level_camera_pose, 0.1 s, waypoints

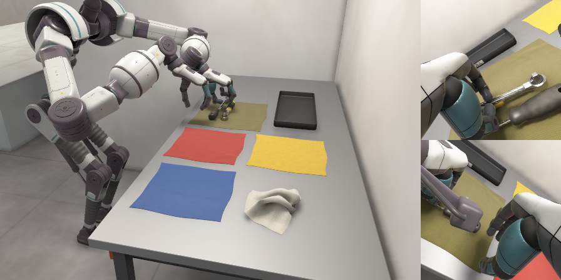R -62 492 1338, 0 100 0, 97 0 -23, 45, tips 21 26 153, 30 91 155, 6 91 154. L 65 540 1466, 20 98 -5, -96 21 18, 0, tips 24 -44 133, 27 -69 135, 9 -56 79. Base. Camera 1435, 0 44 90, 100 0 0
R484623584500600500597500477045t500500500i500500500m500500500 L516635616520598495404521518000t500500500i500500500m500500500 B500500500

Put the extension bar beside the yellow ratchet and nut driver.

Rt500501500i500499500 L516637616520598496404521519000t501493497i501505497 B500501500
